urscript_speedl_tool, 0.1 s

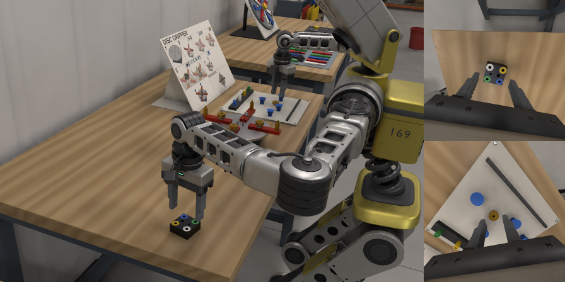R 290 600 1626, 0 100 0, 58 0 -81, 36. L -30 600 828, 0 100 0, -83 0 56, 65. Base. Camera 662, 2 45 89, 100 -5 0

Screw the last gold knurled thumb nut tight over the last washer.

speedl(in_tool([-0.008, -0.011, 0.043, -0.02, 0.09, 0.17]), a=5) # right
rq_move(173) # right
speedl(in_tool([0.000, 0.000, 0.000, 0.00, 0.00, 0.00]), a=5) # left
rq_move(105) # left
set_base([0.000, 0.000, 0.00])
